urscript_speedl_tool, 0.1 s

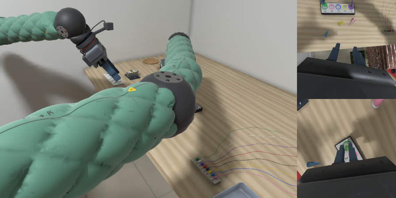R 99 423 917, -7 92 39, 98 0 17, 14. L -112 298 707, 56 82 12, 21 0 -98, 41. Camera 482, 0 49 87, 100 0 0

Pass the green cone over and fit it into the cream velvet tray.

speedl(in_tool([-0.006, 0.000, 0.016, -0.02, 0.03, -0.01]), a=5) # right
rq_move(255) # right
speedl(in_tool([0.001, 0.001, 0.001, 0.00, 0.00, 0.00]), a=5) # left
rq_move(161) # left
